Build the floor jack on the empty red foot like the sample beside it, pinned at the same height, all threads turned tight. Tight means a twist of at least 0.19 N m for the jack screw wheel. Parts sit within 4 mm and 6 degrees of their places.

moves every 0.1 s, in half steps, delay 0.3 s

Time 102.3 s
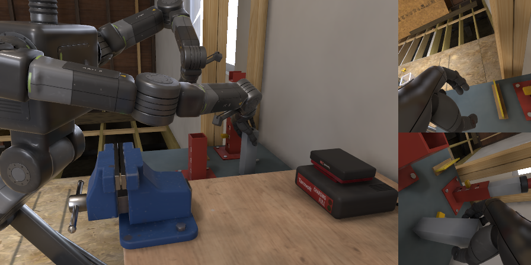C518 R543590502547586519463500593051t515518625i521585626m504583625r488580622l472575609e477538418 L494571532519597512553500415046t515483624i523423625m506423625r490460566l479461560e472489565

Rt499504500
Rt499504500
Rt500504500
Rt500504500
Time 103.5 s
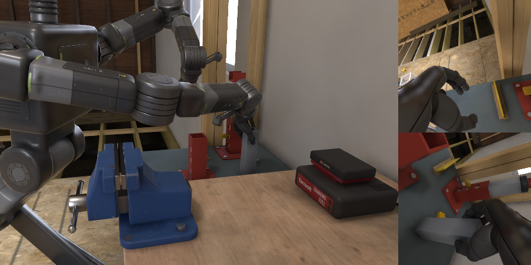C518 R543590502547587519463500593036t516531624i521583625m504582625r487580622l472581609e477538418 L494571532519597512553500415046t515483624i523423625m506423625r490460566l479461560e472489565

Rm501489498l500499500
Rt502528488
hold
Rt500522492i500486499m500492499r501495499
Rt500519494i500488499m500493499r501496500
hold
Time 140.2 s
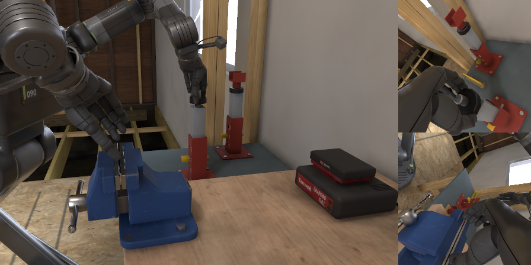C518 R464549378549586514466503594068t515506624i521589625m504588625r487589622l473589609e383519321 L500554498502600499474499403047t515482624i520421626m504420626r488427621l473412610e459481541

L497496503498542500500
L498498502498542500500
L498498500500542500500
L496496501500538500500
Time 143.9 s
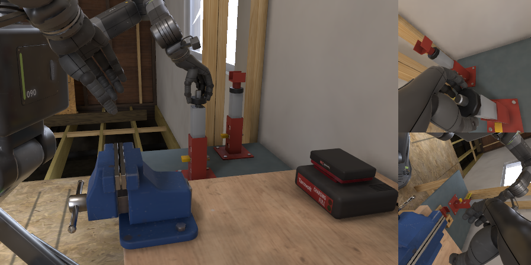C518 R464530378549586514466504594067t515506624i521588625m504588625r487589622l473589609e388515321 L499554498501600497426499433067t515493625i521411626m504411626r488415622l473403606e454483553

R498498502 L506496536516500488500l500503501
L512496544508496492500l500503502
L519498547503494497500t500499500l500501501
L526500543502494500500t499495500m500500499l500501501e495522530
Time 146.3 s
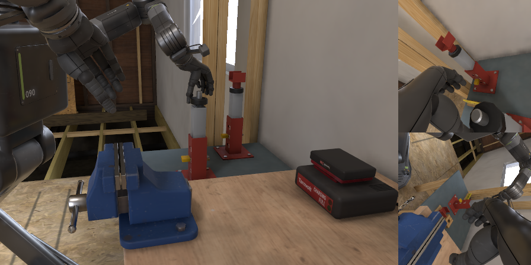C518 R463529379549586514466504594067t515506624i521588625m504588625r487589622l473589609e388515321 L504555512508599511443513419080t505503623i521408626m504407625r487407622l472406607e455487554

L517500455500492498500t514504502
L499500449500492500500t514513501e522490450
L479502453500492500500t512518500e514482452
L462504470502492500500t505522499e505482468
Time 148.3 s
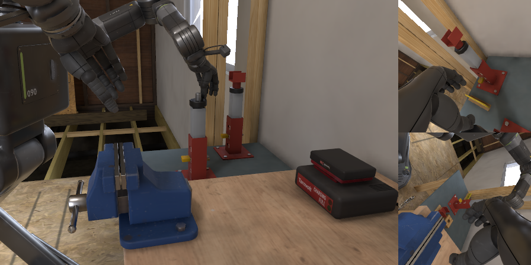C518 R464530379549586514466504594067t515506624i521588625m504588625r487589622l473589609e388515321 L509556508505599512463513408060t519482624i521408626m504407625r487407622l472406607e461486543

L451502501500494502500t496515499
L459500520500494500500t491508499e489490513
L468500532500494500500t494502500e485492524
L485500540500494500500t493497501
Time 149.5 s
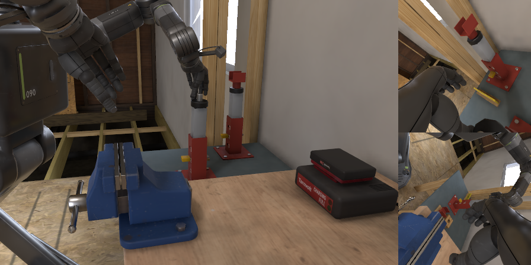C518 R464530379549586514466504594067t515506624i521588625m504588625r487589622l473589609e388515321 L504557516503599513474514404072t508495623i521408626m504407625r487407622l472406607e458486548

L520502428490500502500t500504501
L482502420490500502500
L453500431490500500500t499502500e505488470
L433498458490500500500e493484497
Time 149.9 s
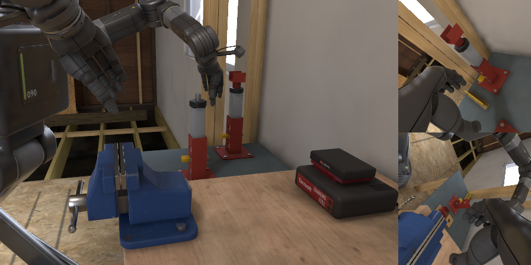C518 R464530378549586514466504594067t515506624i521588625m504588625r487589622l473589609e388515321 L514558507501600507475507404075t516497625i521408626m504407625r488407622l472406607e463489541

L427494486490500502500
L447496502
hold
hold
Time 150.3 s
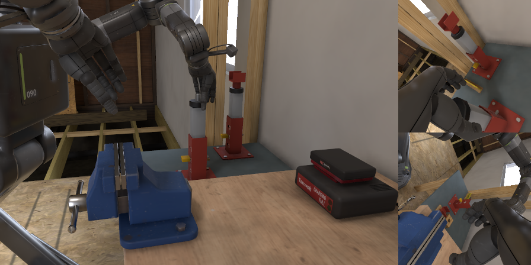C518 R464530378549586514466504594067t515506624i521588625m504588625r487589622l473589609e388515321 L503558497501600501475501403077t515499625i521408626m504407625r487407622l472406607e463486539

hold
hold
hold
L494498508508500498500
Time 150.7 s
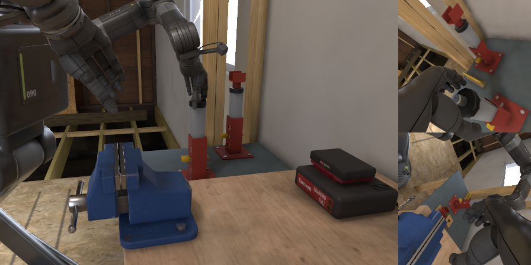C518 R464530378549586514466504594067t515506624i521588625m504588625r487589622l473589609e388515321 L500557497500600500475500403077t515499625i521408626m504407625r488407622l472406607e462486540

L491498514515500495500
L487496523519500494500
L485494532518500496500
L485494544512500497500
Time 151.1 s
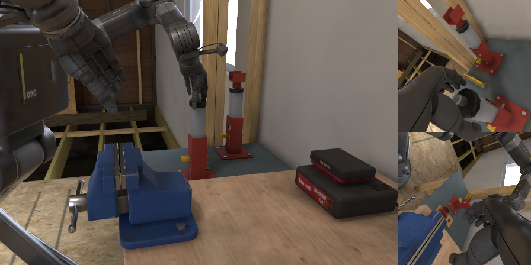C518 R464530378549586514466504594067t515506624i521588625m504588625r487589622l473589609e388515321 L500557499501600505475505403077t515499625i521408626m504407625r488407622l472406607e462486539

L491496549
L499498551t500496500
L507500550t500491501
L512500551t504489501
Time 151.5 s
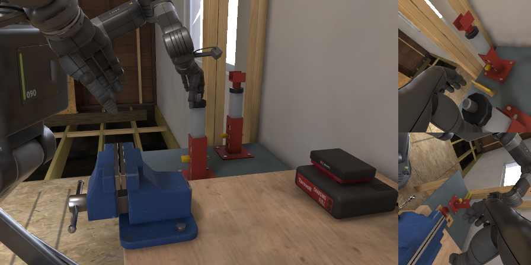C518 R464530378549586514466504594067t515506624i521588625m504588625r487589622l473589609e388515321 L497557506504599513475514404084t515506623i521408626m504407625r488407622l472406607e460485542

L518500551t508489502
L541500546498498498500t510491501
L565502532494498501500t508495501
L574502500492498502500t501502500
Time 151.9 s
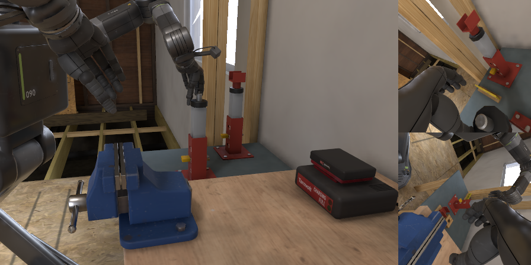C518 R464530379549586514466504594067t515506624i521588625m504588625r487589622l473589609e388515321 L498557515503599513474514404075t511498624i521408626m504407625r487407622l472406607e457486550

L567500462492500502500t498505500e528502451
L544500431492500502500e532500435
L516500416492500502500
L479502419492500500500
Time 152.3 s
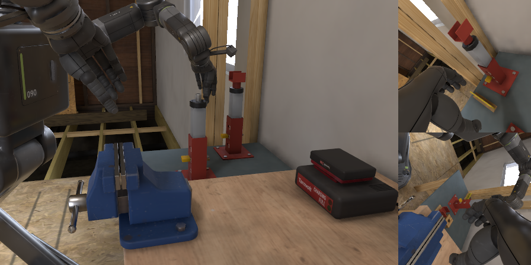C518 R464530379549586514466504594067t515506624i521588625m504588625r487589622l473589609e388515321 L512557516502600509475509404074t516496625i521408626m504407625r488407622l472406607e460488547

L451500431492500500500
L431498460492500502500
L427496486492500502500
L451496501
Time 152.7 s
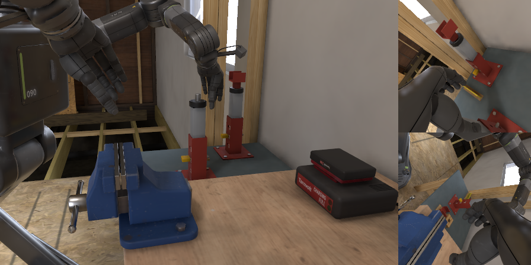C518 R464530378549586514466504594067t515506624i521588625m504588625r487589622l473589609e388515321 L510558500501600504475504403076t515498625i521408626m504407625r488407622l472406607e464488537

L478496503
hold
L500498502
hold
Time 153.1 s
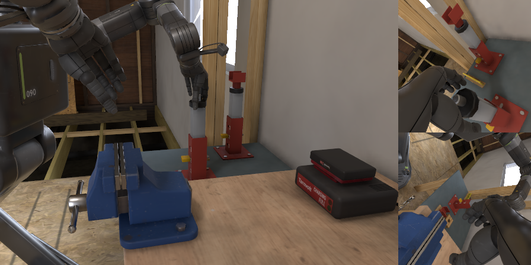C518 R464530378549586514466504594067t515506624i521588625m504588625r487589622l473589609e388515321 L500557497500600500475500403076t515498625i521408626m504407625r488407622l472406607e462486540

Lt500496500i500503500m500505501r500505500l501504502
L497498505498500500500
L495498505t500496500i500503500m500505500r500505500
Lt500496500i500503500m500505500r500505500l500506501
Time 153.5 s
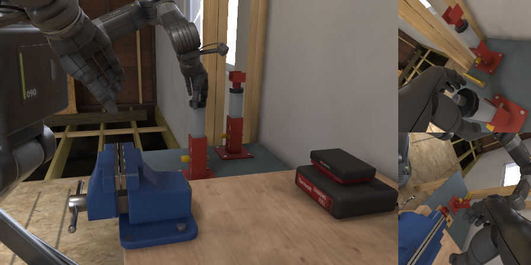C518 R464530378549586514466504594067t515506624i521588625m504588625r487589622l473589609e388515321 L500557497500600500475500403075t515498625i521408626m504408625r488408622l472406608e462486540

Lt500496500i500503500m500505500r500505500l500506501
Lt500496500i500504500m500505500r500505500l500505500
Lt500496500i500504500m500505500r500505500l500504500
Lt500496500i500504500m500505500r500505500l500504500
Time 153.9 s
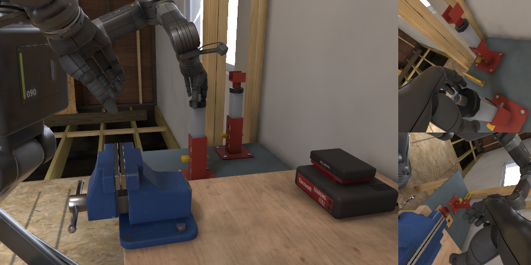C518 R464530378549586514466504594067t515506624i521588625m504588625r487589622l473589609e388515321 L500557498500600500475500403065t515493625i521412626m504414625r488415622l473413609e462486541

Lt500496500i500504500m500505500r500505500l500504500
Lt500496500i500504500m500505500r500505500l500504500
Lt500501500i500504500m500506500r500505500l500504500
Li500505500m500500499r500505500l500504500
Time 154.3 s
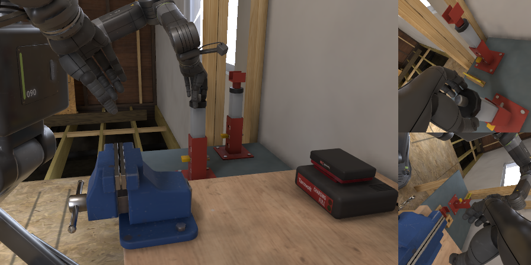C518 R464530378549586514466504594067t515506624i521588625m504588625r487589622l473589609e388515321 L500557498500600500475500403054t515488625i521417626m504421626r488422622l473419609e462486541

Li500505500r500505500l500504500
Li500506500r500505500l500504500
Lt500492499i500504499m500503500r500501500l500502500
Lt501479497i500510498m500506499r500499500
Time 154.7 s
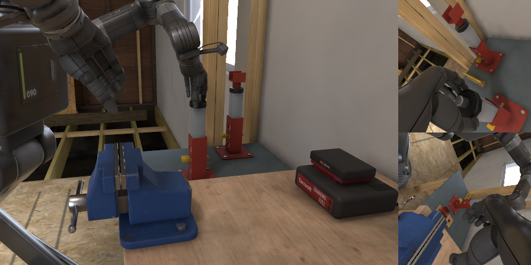C518 R464530378549586514466504594067t515506624i521588625m504588625r487589622l473589609e388515321 L500557498500600500475500403052t515489625i521422626m504422625r488428622l473424609e462486541

Lt502467493i500516496m500509498
Lt502466492i500519496m500510498
Lt503466491i499521495m500512497r500501500l500501500
L498500502500504500500i499522495m500513497r500502500l500502500
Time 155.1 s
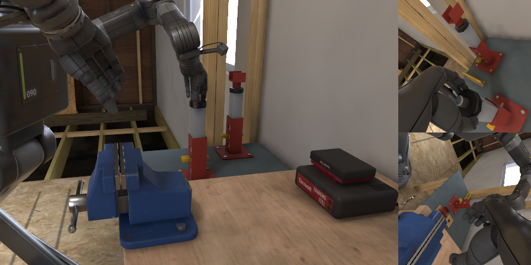C518 R464530378549586514466504594067t515506624i521588625m504588625r487589622l473589609e388515321 L500557498500600500475500403047t515485624i521423625m504423625r488428622l473427609e462486541

L500500502500516500500
L498498500500530500500
L498500500500540500500
L500500500500542498500
L500500500500542500500e485496526
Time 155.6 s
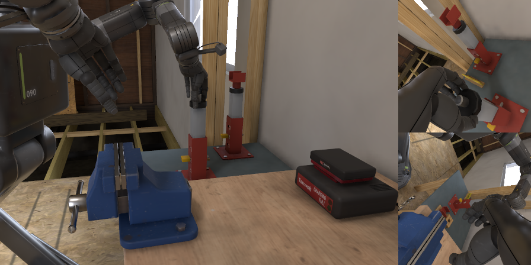C518 R464530378549586514466504594067t515506624i521588625m504588625r487589622l473589609e388515321 L500557497500600500465500406047t516485624i521423625m503424625r488430622l473428609e461486542

L500500500500542500500
L500500502500542500500
L498500502500542500500
L498500502500542500500t501466491m501512497
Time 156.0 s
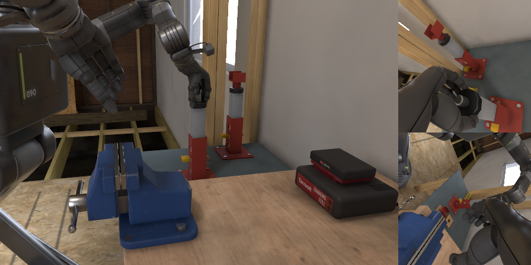C518 R464530378549586514466504594067t515506624i521588625m504588625r487589622l473589609e388515321 L500557497500600500440500420047t516485624i521423625m503424625r488430622l473428609e459486547

L498500500500542500500
L498500500498542500500e479506535
L498500500498542500500
L498500500500542498500
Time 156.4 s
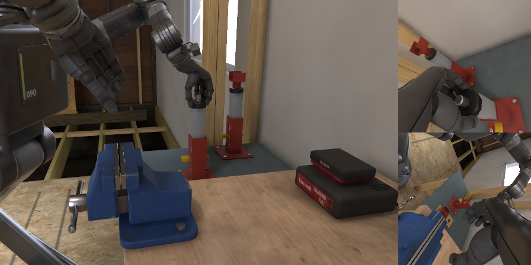C518 R464530378549586514466504594067t515506624i521588625m504588625r487589622l473589609e388515321 L500557497500600501419500441047t516485624i521423625m503424625r488430622l473428609e455487554

L498500500500542498500
L498500500500542500500t498467491
L498500498500540500500
L498500498500532500500
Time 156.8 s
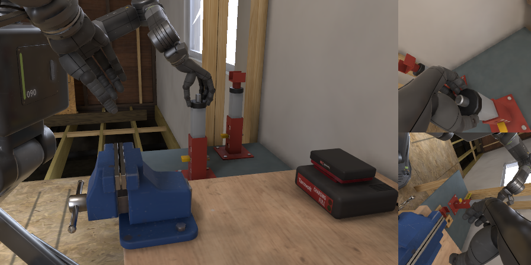C518 R464530379549586514466504594067t515506624i521588625m504588625r487589622l473589609e388515321 L500557497500600500406500466046t518485624i520423625m503424625r488430622l473428609e451489561

L500498500500488500500
Lt495467491m502512497
hold
hold
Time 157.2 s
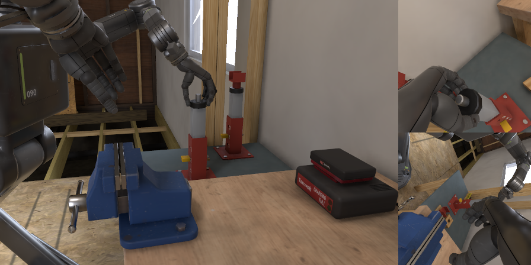C518 R464530379549586514466504594067t515506624i521588625m504588625r487589622l473589609e388515321 L500557498500600500402500480046t517485624i521423625m503424625r488430622l473428609e449491565

hold
L498498502500506500500
L498498502500510500500t501467491
hold
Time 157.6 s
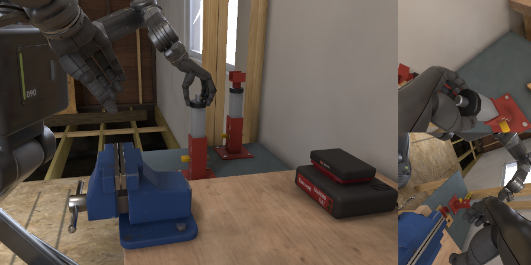C518 R464530378549586514466504594067t515506624i521588625m504588625r487589622l473589609e388515321 L500557497500600501404500473047t514484624i521423625m504423625r488430622l473428609e450490563

hold
hold
hold
hold
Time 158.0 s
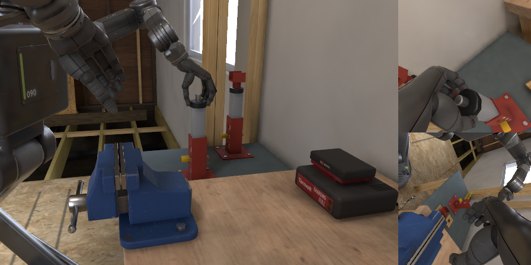C518 R464530378549586514466504594067t515506624i521588625m504588625r487589622l473589609e388515321 L500557497500600501403500477047t515485624i521423625m504423625r488430622l473428609e449491564

L498500500t499483497i500511498m501507498
Lt501500500i500501500m500501500
Lt500501500i500499500m500499500r500499500l500499500
Lt500501500i500499500m500498500r500498500l500498500
Lt499501500i500498500m500498500r500497500l500497500
L500494500t500502500i500498500m500498500r500496500l500496500
L500476502t500508500i500492500m500492500r500488500l500487500
L502454500500498498500t500511500i500487500m500488500r500486501l500483499
L510446490497490497500t500510500r500485500l500485498e496470484
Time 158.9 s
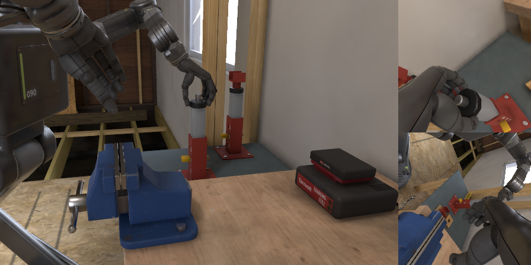C518 R464530378549586514466504594067t515506624i521588625m504588625r487589622l473589609e388515321 L500558497500600501403500478052t515487624i521420625m503420626r488428622l473426609e449491564

L521454475495482495500t500505500i500496500r500489500
L532480462494472491500m501498500r500494499
L541506454493466489500
L544522449493464489500
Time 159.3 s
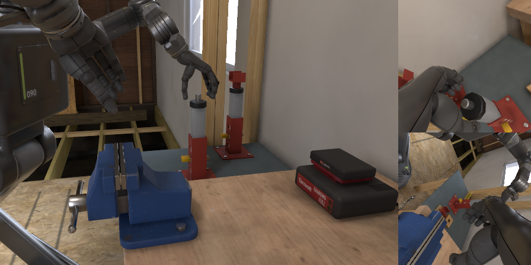C518 R464530378549586514466504594067t515506624i521588625m504588625r487589622l473589609e388515321 L501551496501600500403501475073t515497624i521408626m503410626r488414622l472409609e448488564

L546524449493464487500
L542524449493462487500
L538526452493462487500
L533528454493462487500
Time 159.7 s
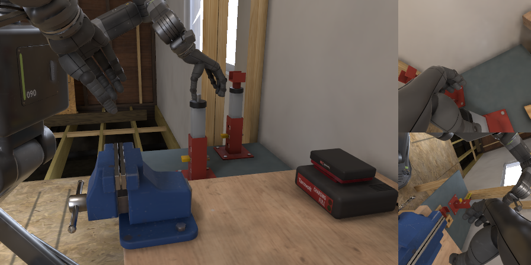C518 R464530378549586514466504594067t515506624i521588625m504588625r487589622l473589609e388515321 L508550488507600496411505455076t515499624i521408626m504408626r487408621l472407608e456485551

L525530455493464487500
L513534458493464487500
L503538458491464488500
L494542463491462488500
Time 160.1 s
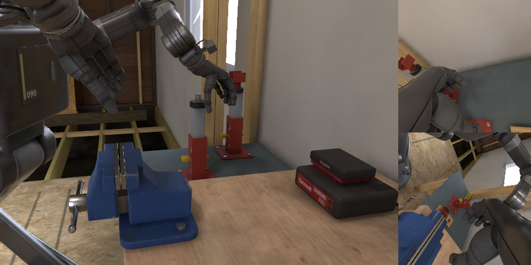C518 R464530378549586514466504594067t515506624i521588625m504588625r487589622l473589609e388515321 L518556476518598495429510431076t515499624i521408626m504408626r487408621l472407608e466489530

L488544464493462487500
L478548466493462487500
L470550466493464487500
L460554470491464488500
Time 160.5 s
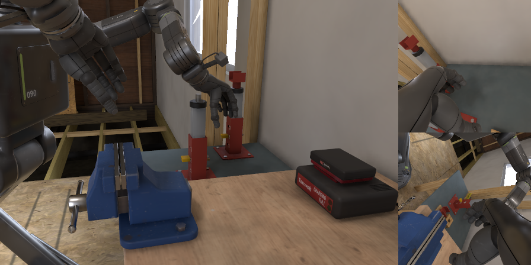C518 R464530378549586514466504594067t515506624i521588625m504588625r487589622l473589609e388515321 L519564468527596496450511414076t515499624i521408626m504408626r487408621l472407608e471495516

L453556472493462487500
L443560474493462487500
L437562473493462487500
L433566474491462488500
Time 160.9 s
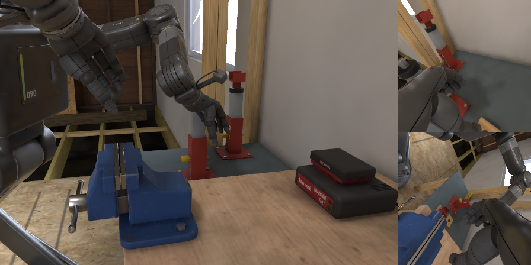C518 R464530378549586514466504594067t515506624i521588625m504588625r487589622l473589609e388515321 L513575461536593499474509404076t515499624i521408626m504408626r487408621l472407608e473504504

L433564476491464488500e497574462
L433564476491464490500e495598470
L438560479493466489500e491606477
L447550483494472491500e489586478
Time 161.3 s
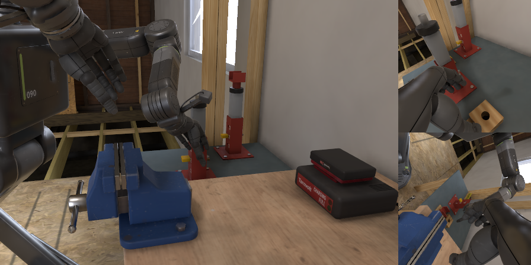C518 R464530378549586514466504594067t515506624i521588625m504588625r487589622l473589609e388515321 L501588455544590505501506400076t515499624i521408626m504408626r487408621l472407608e473516495

L462534488496480493500
L480516494497488497500
L492504500
hold
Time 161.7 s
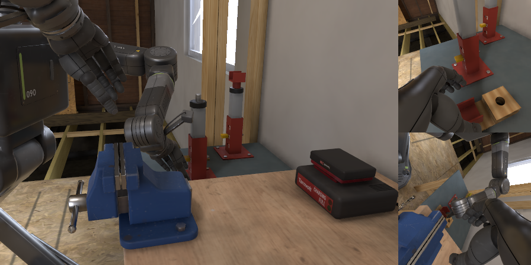C518 R464530378549586514466504594067t515506624i521588625m504588625r487589622l473589609e388515321 L490599451548587511522501402076t515499624i521408626m504408626r487408621l472407608e471533491

L498498502
hold
L502506502t500495500i500504500m500505500r500505500l500504501
L507520505e496522501
L512532506t500495500i500504500m500505500r500505500l500504501e493538504
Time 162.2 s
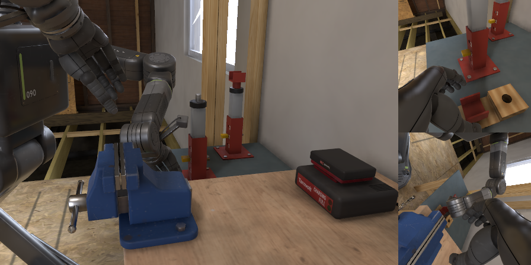C518 R464530378549586514466504594067t515506624i521588625m504588625r487589622l473589609e388515321 L488601451548587513526500403076t515499624i521408626m504408626r487408621l472407608e471534490

L512538508t500495500i500504500m500505500r500505500l500506500e491544504
L512536508i500504500m500505500r500505500l500506500e491542504
L512534506t499496500i500504500m500505500r500505500l500505500e490540502
L509524504t499496500i500504500m500505500r500505500l500506500e492530502
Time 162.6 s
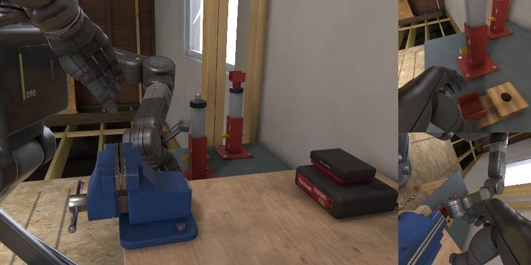C518 R464530378549586514466504594067t515506624i521588625m504588625r487589622l473589609e388515321 L490604451548587513526500403067t516494624i521412626m504413626r488413621l472411609e470538491

L503512503t500496500i500504500m500506500r500505500l500506500
Lt500496500i500505500m500506500r500505500l500505500
Lt500496500i500505500m500506500r500505500l500505500
Lt500496500i500505500m500503500r500505500l500505500
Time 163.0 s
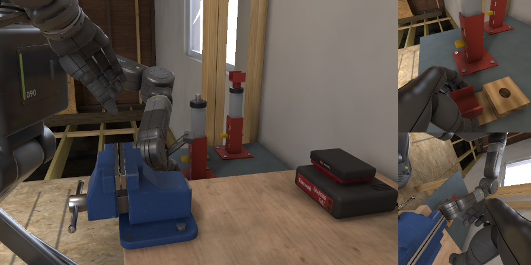C518 R464530378549586514466504594067t515506624i521588625m504588625r487589622l473589609e388515321 L492611452548587513526500403055t515489624i521418626m504420626r488420621l473420609e468546491

Lt500496500i500506500m500500499r500505500l500505500
Lt500501500i500506500r500501500l500505500
Lt500499500i500501500m500502500l500502500
Lt500492499i500503499m500503500r500501500
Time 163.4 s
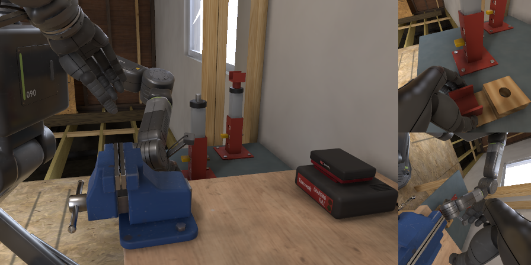C518 R464530378549586514466504594067t515506624i521588625m504588625r487589622l473589609e388515321 L492612452548587513526500403047t515485625i521424626m504425626r488425622l472427609e468546492

Lt501485498i500506499m500505499l500499500
Lt501482497i500508498r500502500
Lm500505499r500503499
Lt501483497i500509498m500506499l500501500
